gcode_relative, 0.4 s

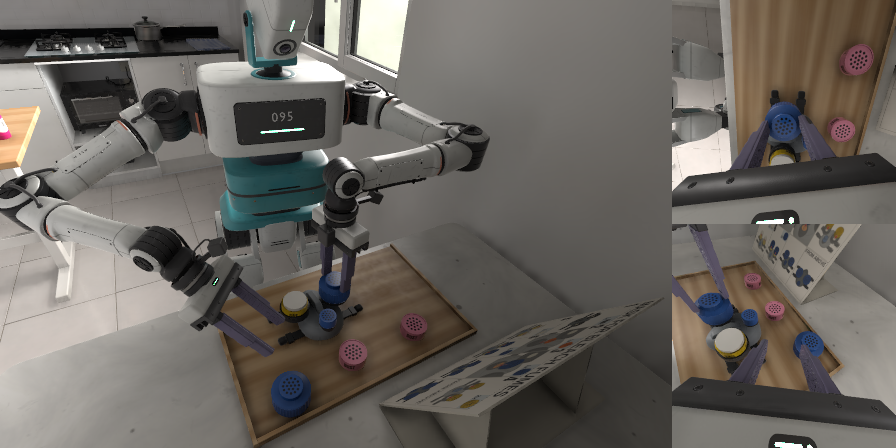R 487 -107 100, 35 63 -69, 88 -48 0, 60. L 383 61 101, 0 0 -100, 93 36 0, 55. Base. Camera 898 -150 673, -74 29 -60, 33 94 5

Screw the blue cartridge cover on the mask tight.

T2 G91 G1 X0.7 Y-0.2 Z1.6 A0.0 B0.0 C40.0 S55.1
